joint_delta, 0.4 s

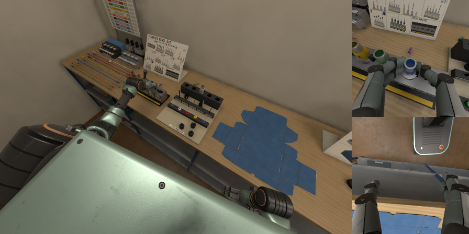R joints -36 10 135 8 -98 -83, 227 -257 47, 1 0 -100, 1 100 0, 126, tips 0 -75 146, 12 74 147, -12 74 147. L joints 17 31 78 29 -45 91, 673 478 143, 77 10 -62, 12 -99 -1, 18, tips 0 18 145, 12 -16 146, -12 -19 147. Torso joints 869. Base. Head 24 57. Camera 117 31 737, 50 23 -84, 41 -91 0

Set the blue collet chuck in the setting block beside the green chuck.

R500501500501500500500t500500500i500500500m500500500 L499500501500500500504t500503500i500497500m500498500 B500500500 E500500
